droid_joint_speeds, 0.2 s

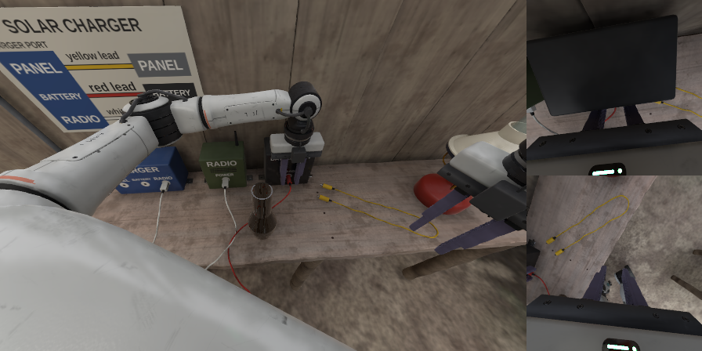R joints 119 50 -108 119 -71 86 -75, 381 -201 177, 0 0 -100, -63 -78 0, 37. L joints 79 24 -80 87 -101 94 -91, 499 96 59, 1 0 -100, 46 -89 1, 33. Torso joints 327. Base. Camera 141 31 493, 60 26 -76, 40 -92 0

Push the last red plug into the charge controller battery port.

[0.00, 0.00, 0.00, 0.00, 0.00, 0.00, 0.00, 0.71, 0.01, 0.02, 0.02, 0.03, 0.03, 0.03, 0.05, 0.75, 0.000, 0.000, 0.000, 0.00]
